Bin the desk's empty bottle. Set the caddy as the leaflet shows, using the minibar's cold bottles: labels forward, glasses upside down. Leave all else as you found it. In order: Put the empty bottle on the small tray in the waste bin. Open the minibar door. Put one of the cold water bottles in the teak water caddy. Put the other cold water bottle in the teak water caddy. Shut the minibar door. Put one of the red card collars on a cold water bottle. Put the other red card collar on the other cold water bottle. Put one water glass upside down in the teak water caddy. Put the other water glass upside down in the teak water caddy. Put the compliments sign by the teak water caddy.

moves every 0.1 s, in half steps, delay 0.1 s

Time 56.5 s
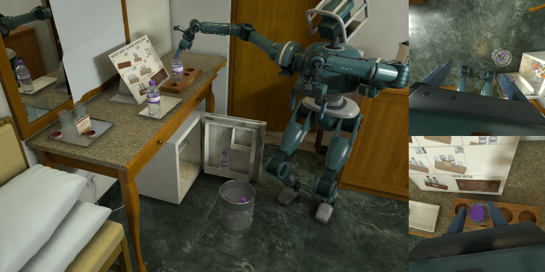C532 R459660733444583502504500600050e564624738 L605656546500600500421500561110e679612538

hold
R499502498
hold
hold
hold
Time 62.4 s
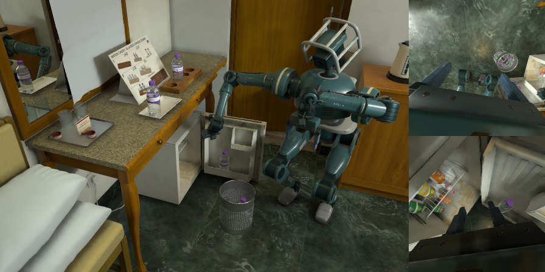C532 R508784706478577560591494541050e544688719 L605692546500600500421500561110e679648538

R514524507498520501500
R525544513497536502500
R534564519495550503500
R544584524492564505500
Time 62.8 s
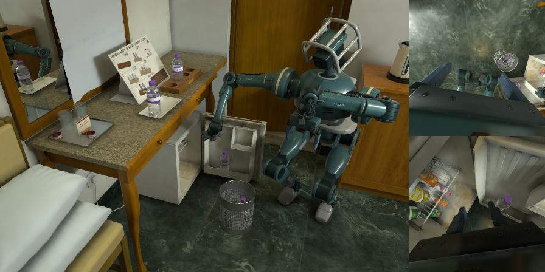C532 R511789708486578561596495528050e544691717 L605692546500600500421500561110e679648538

R551594527492576505500
R552596526492578505500
R550592522492576505500
R545582518493566507500
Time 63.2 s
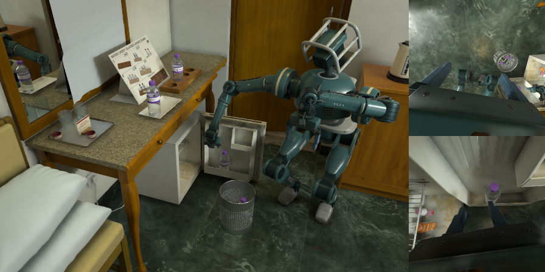C532 R521808713514581558597499477050e544702711 L605692546500600500421500561110e679648538

R534566516494554506500
R524546511495538503500
R513528506497522502500
hold
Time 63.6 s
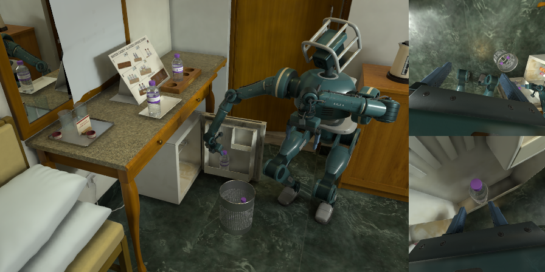C532 R528822717533583544580500440050e547713708 L605692546500600500421500561110e679648538

hold
hold
R500500500
hold
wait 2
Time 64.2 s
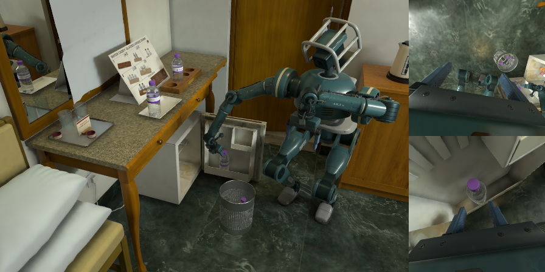C532 R529824717534584543578500438050e547714708 L605692546500600500421500561110e679648538

R507504507
R513508516
R522514526
R528518532
R529518534
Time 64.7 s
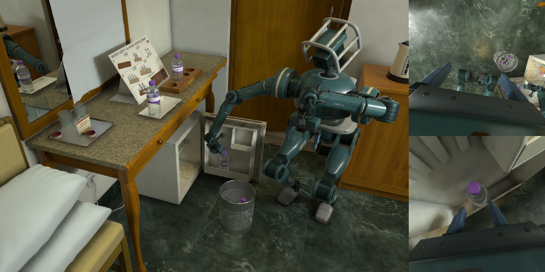C532 R531825720534584543578500438050e548714709 L605692546500600500421500561110e679648538

R525516531
R524516530
R525516527
R520514523499500498500
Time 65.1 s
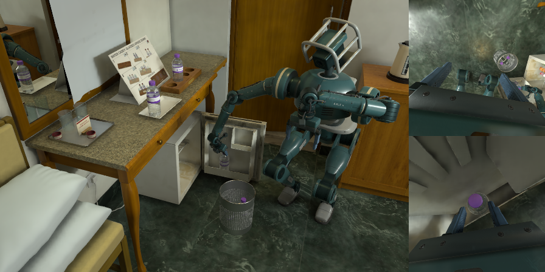C532 R537829726534584543578500438050e550715711 L605692546500600500421500561110e679648538

R515510519
R509506511
hold
hold
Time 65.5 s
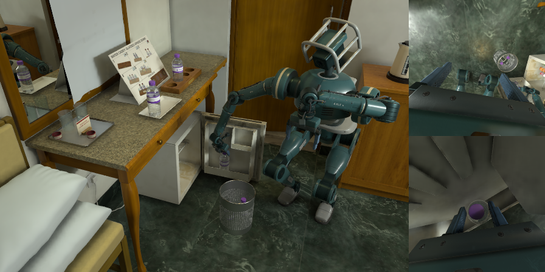C532 R540831730534584542578500438050e551716712 L605692546500600500421500561110e679648538

R500500500500500500465
hold
hold
hold
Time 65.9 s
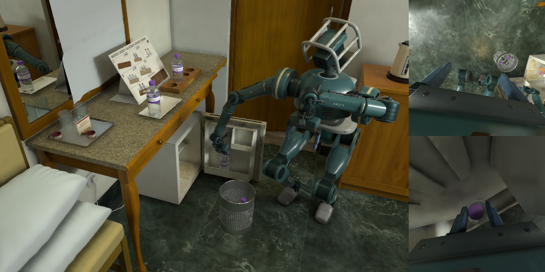C532 R540831730534584542578499438035e551716712 L605692546500600500421500561110e679648538

hold
hold
hold
hold
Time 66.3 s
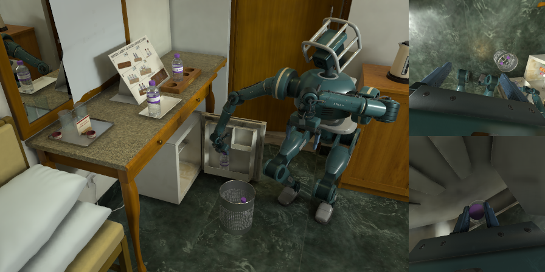C532 R540831730534584542578500438030e551717712 L605692546500600500421500561110e679648538

R500488500
R500472500
R497448502
R496432498
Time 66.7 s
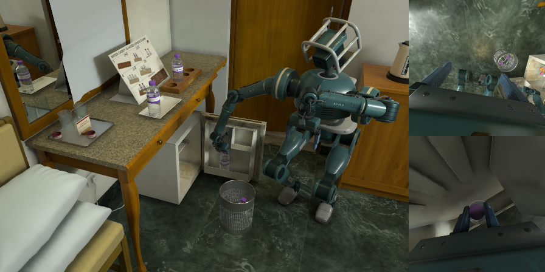C532 R540828730534584542578499438030e550714713 L605692546500600500421500561110e679648538

R492430488
R490440473
R481462445
R474482426
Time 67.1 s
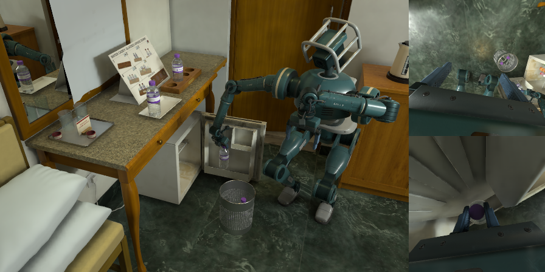C532 R539815727534584542578500438030e547701718 L605692546500600500421500561110e679648538

R471494414
R473496422
R480496439
R485498462
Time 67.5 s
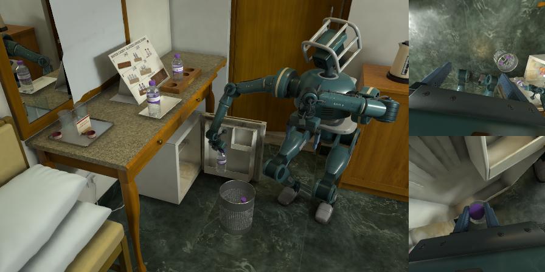C532 R533814710534584542578499438030e546704714 L605692546500600500421500561110e679648538

R492498484
hold
hold
R500496500
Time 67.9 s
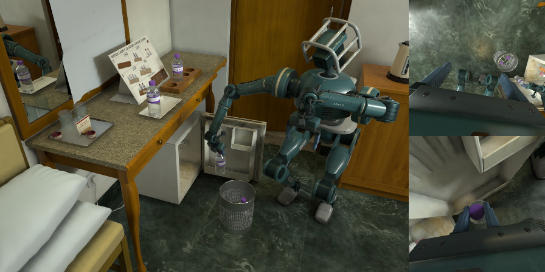C532 R532814707534584542578499438030e545706711 L605692546500600500421500561110e679648538

R500490500e497488499 L500494500
R500480500e496476498 L500482500e500484500
R500468500e497466499 L500470500e500470500
R500458500e498458501 L500460500e500460500
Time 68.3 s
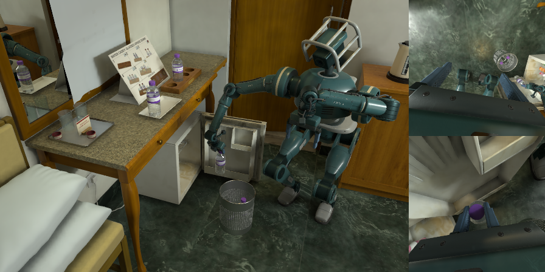C532 R532811707534584542578499438030e545704711 L605689546500600500421500561110e679647538

R500448500e498450504 L500450500e501454502
R499444498e499446506 L502446499e499454503
R500448500e499452506 L502452499e500458500
R502458499e500458500 L500462500e500460500
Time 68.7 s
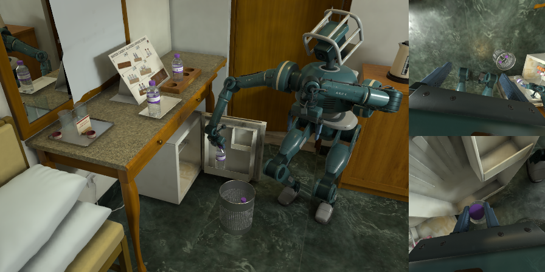C532 R532801707534584542578499438030e544694712 L605679545500600500421500561110e679638539

R500458500e500460500 L500462500e500460500
R499458498e500460500 L500462500e500460500
R500456500e501458502 L502458499e500460500
R500458500e500460500 L500460500e500460500
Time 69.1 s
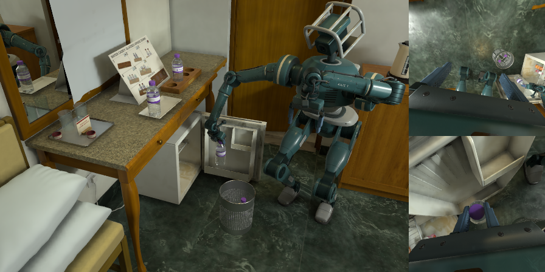C532 R532792707534584542578499438030e544686712 L605671545500600500421500561110e679629539

R500458500e500458500 L500460500e500460500
R500460500e499460498 L500462500e502460499
R499458498e500458500 L502462499e502460499
R499458498e500460500 L502462499e502460499
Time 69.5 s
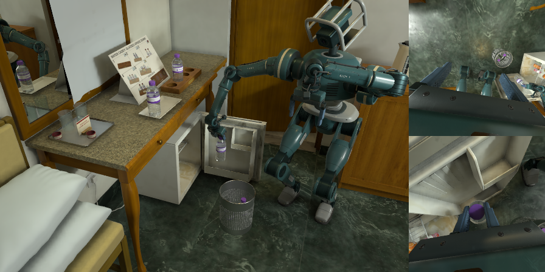C532 R532784707534584542578499438030e544677712 L605662546500600500421500561110e679621539

R500456500e500458500 L500460500e500460500
R500456500e500456500 L501456502e500458500
R500454500e500456500 L500456500e500458500
R500458500e500458500 L500460500e502458499
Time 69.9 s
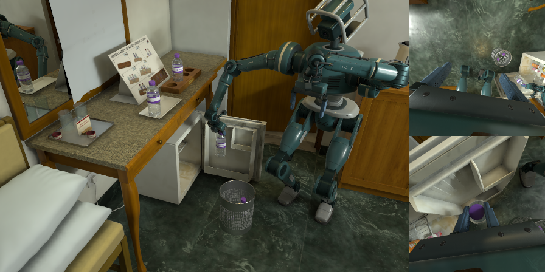C532 R532776707534584542578499438030e544669712 L605653546500600500421500561110e679612539

R500466500e501466494 L500470500e501462497
R499478498e501480494 L500482500e501474497
Re501492497
hold
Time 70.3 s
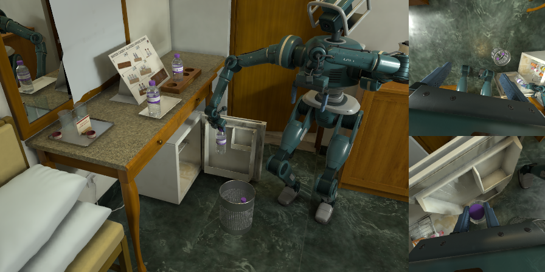C532 R532770707535584542578499438030e545662711 L605648546500600500421500561110e679605538

hold
hold
hold
R497484502501498502500
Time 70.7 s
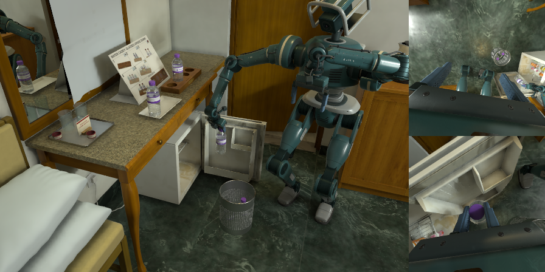C532 R532770707534584542578499438030e545662711 L605648546500600500421500561110e679604538

R493468504501494502500
R486442511500488500500
R481420515501482497500
R477396520502478499500
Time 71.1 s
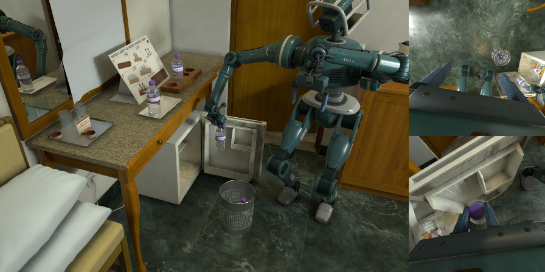C532 R530762708531584544582500443030e544657714 L605648546500600500421500561110e679604538

R479384519502474499500
R481378519500474500500
R483376518499474498500
R488374518502476499500
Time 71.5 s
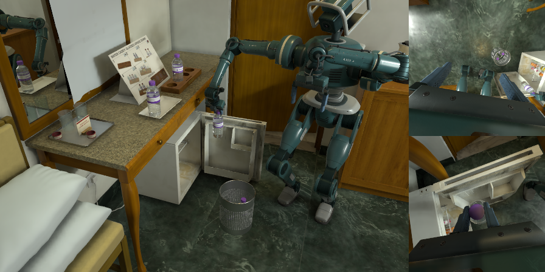C532 R526739712523584549591500459030e546640722 L605648546500600500421500561110e679604538

R491376515502476499500
R493374514502476499500
R494376513502478499500e548432533
R494374513500476500500
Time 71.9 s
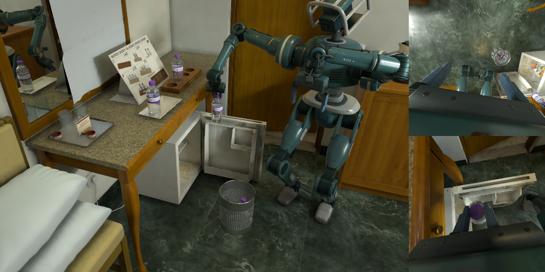C532 R524713715514583553597499476030e553622729 L605648546500600500421500561110e679604538

R494378516500476500500
R492376517502476499500
R489376516502476499500
R481378519500472500500
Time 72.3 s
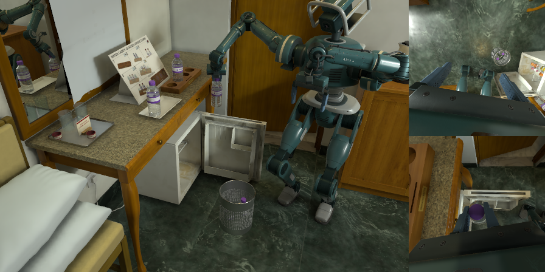C532 R522687718505583555600499494030e565608735 L605648546500600500421500561110e679604538

R475382524500470500500e557464515
R460386531501468502500e549476513
R446394535501466502500
R427408542500464500500
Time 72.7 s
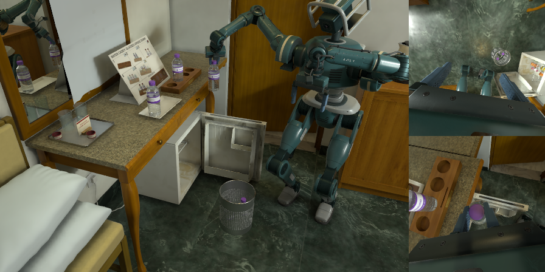C532 R515663724492584554599499516030e576600739 L605648546500600500421500561110e679605538

R414426548500464500500
R399448551499464503500
R393462552499464503500
R402478547501470502500
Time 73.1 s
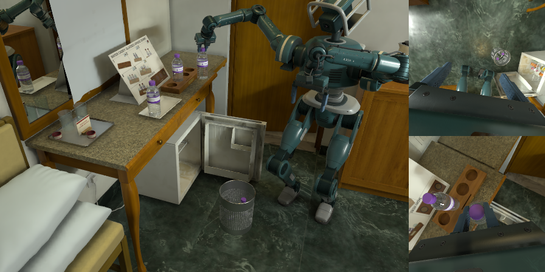C532 R496650733478584550591500541030e577600739 L605648546500600500421500561110e679605538

R415486541501474502500
R436494527501482502500 L502500499
R460496516501488502500
R483498506e487512499
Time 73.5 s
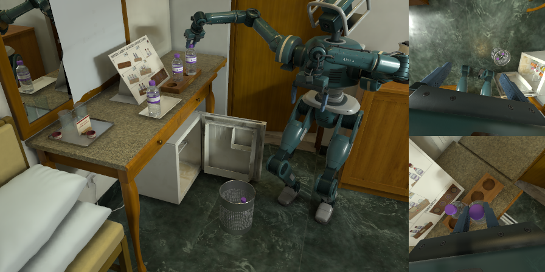C532 R480647741470584546584500555030e570604736 L605648546500600500421500561110e679605538

R494496502
hold
hold
hold
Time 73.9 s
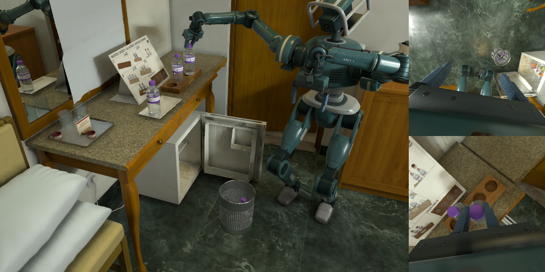C532 R479647742469584545583500556030e568605736 L605648545500600500421500561110e679605538

hold
hold
R497498507
R491498515
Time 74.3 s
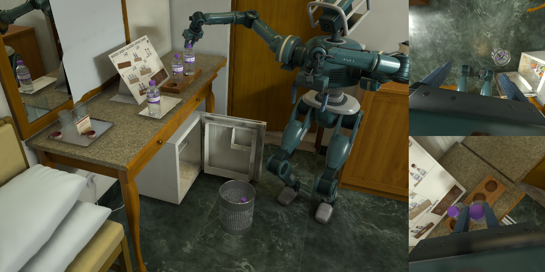C532 R479647742469584545583500556030e568605736 L605648545500600500421500561110e679605538

R480500532
R471502543
R466504551502500499500
R466506551
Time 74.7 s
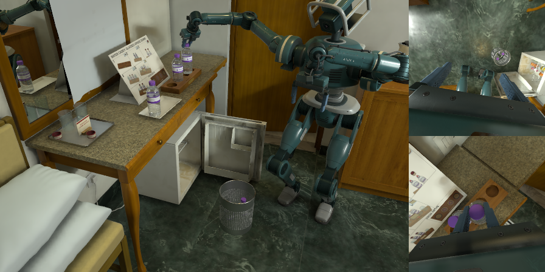C532 R474648749469584545583500556030e565607735 L605648546500600500421500561110e679605538

R475512538
R485516521500500500500
R495518510
R499516503
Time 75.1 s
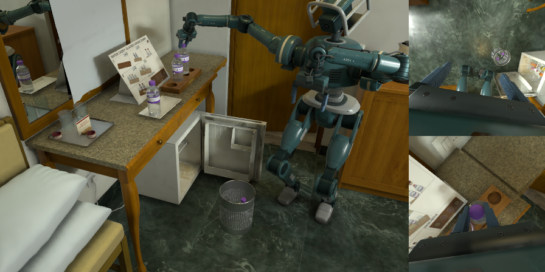C532 R469651756470584545583499556030e560611733 L605648546500600500421500561110e679605538

R500508500
R502500499
hold
hold
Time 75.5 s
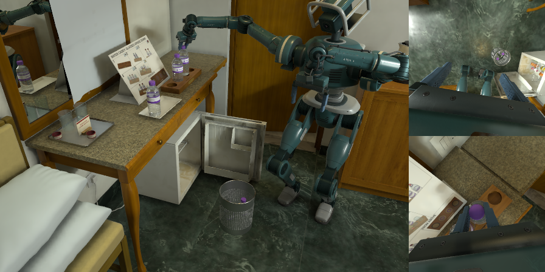C532 R468654756470584545583499556030e560612733 L605648545500600500421500561110e679605538

hold
hold
R502494499
hold
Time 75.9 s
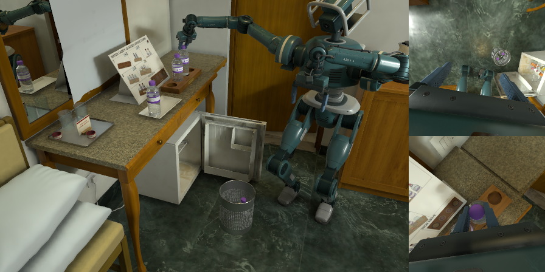C532 R468654756470584545583499556030e560612733 L605648545500600500421500561110e679605538

hold
hold
hold
R500500500
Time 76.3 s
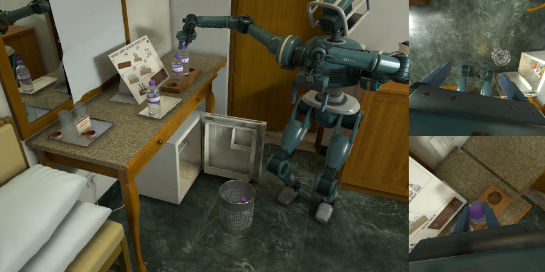C532 R469653756470584545583499556030e560612733 L605648546500600500421500561110e679605538

R500504500
R500506500
R502508499
R502508499
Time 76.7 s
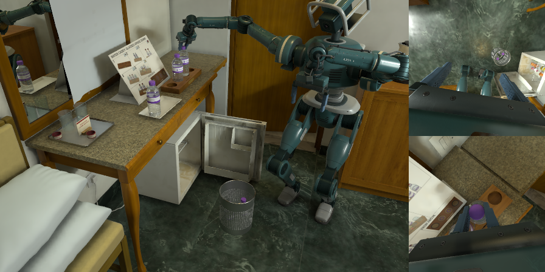C532 R468655756470584545583499556030e560612733 L605648546500600500421500561110e679605538

R502508499501500502500
R500508500
R500508500
R502508499
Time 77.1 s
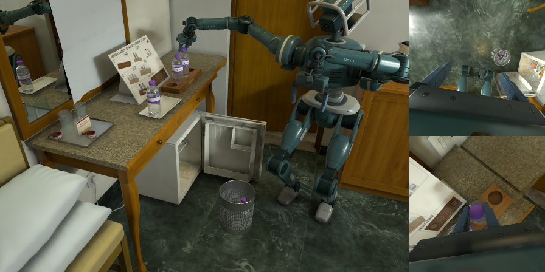C532 R468657756469584546583500556030e560612733 L605648546500600500421500561110e679605538

R502508499
R502506499
R502508499
R502508499
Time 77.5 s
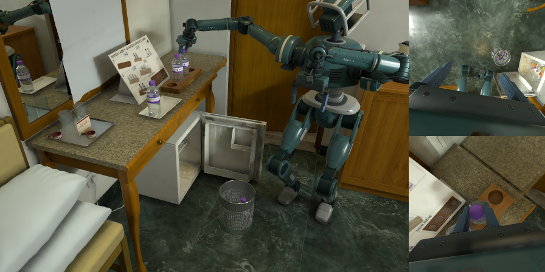C532 R468660756469584546583500556030e560613734 L605648546500600500421500561110e679605538

R500508500
hold
R500498500500500500500
hold
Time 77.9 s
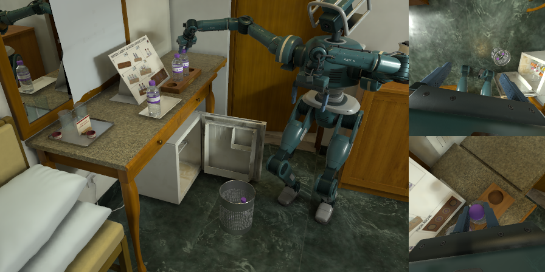C532 R469660756469583546583500556030e560613734 L605648545500600500421500561110e679605538

hold
R499498498500500500500
hold
hold
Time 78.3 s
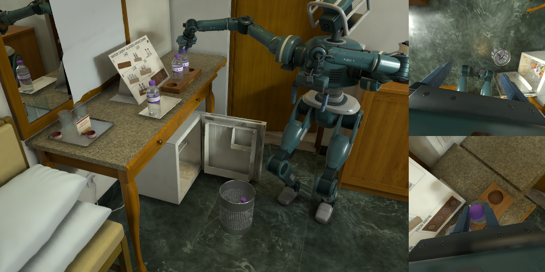C532 R468660756470583546583500556030e560613734 L605648545500600500421500561110e679605538

R500502500500500500520
hold
hold
hold
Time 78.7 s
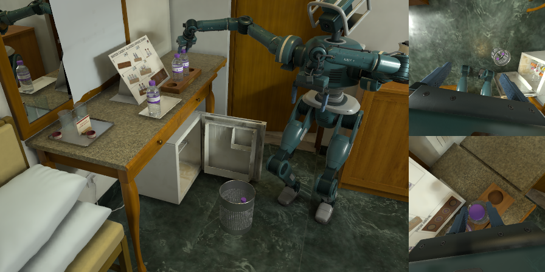C532 R468660756470583546583499556046e560613734 L605648545500600500421500561110e679605538

hold
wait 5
R502490496
R507476488
R516456480
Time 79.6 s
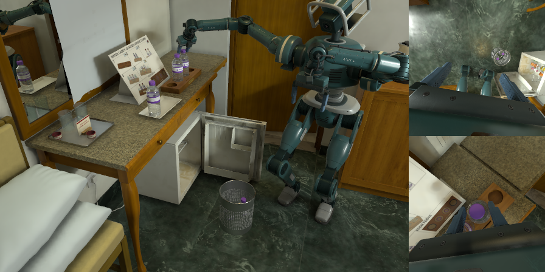C532 R469659756470583546583499556050e560613734 L605648545500600500421500561110e679605538

R527448468501500494460
R553470454508504483460
R575508439517506470460
R586538437520506465460
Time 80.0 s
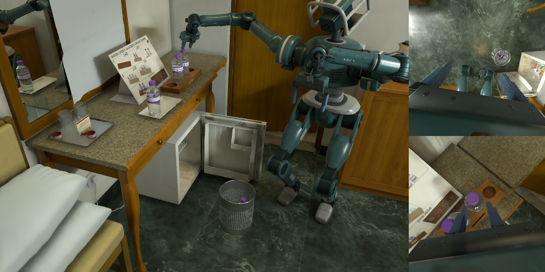C532 R477652748477584550583491554037e564607734 L605648545500600500421500561110e679605538

R587556439520506465467e496492493
R583570444520504468500
R576580448518502472500
R571588454516500473500
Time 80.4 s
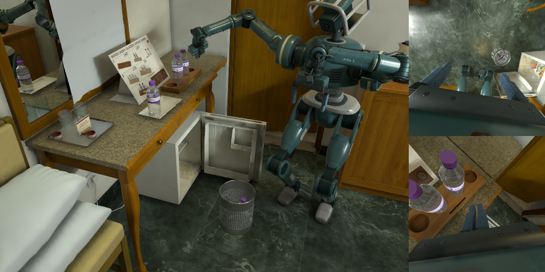C532 R495664736497578563580464549001e564604732 L605648545500600500421500561110e679604538

R567594459514498477500
R564600466511496481500
R559604474511494484500
R554608480507492486500
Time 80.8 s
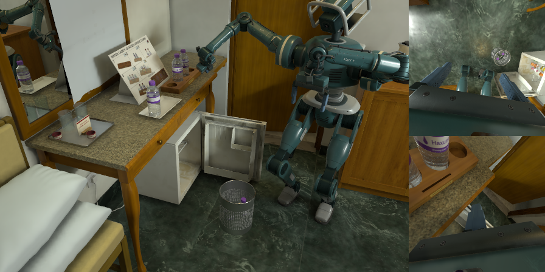C532 R509683728507571570572448546000e559608730 L605648545500600500421500561110e679604538

R552608485503492486500
R551608493501490487500
R549610499500488488500
R549612506496488491500
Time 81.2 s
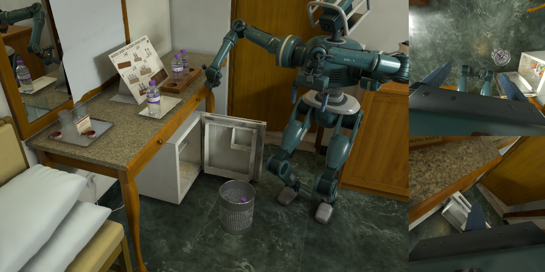C532 R520706726509568573563439548000e553616727 L605648545500600500421500561110e679604538

R552610514493488493500
R551606524488486493500
R553606530483484492500
R554600539478484492500
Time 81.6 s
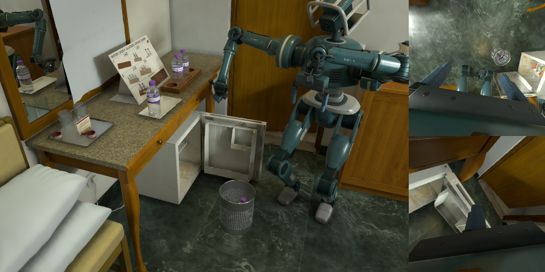C532 R531729730507571570555439557000e549625725 L605648545500600500421500561110e679604538

R558596549476484492500
R560586556470486491500
R562578562466486491500
R562566567463484491500
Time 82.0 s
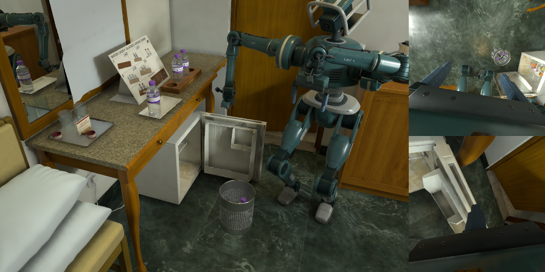C532 R543748741505583556544448573000e548630725 L605648545500600500421500561110e679604538

R564560566462486489500
R550556551468490492500
R531556533478494495500
R513562513489496498500
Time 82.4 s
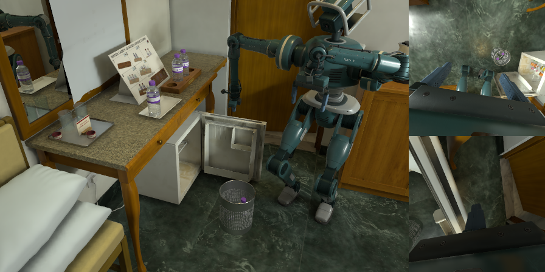C532 R555761753507593536535464587000e548634726 L605648545500600500421500561110e679604538

R504564502
R501552497
R499534498
R497518499
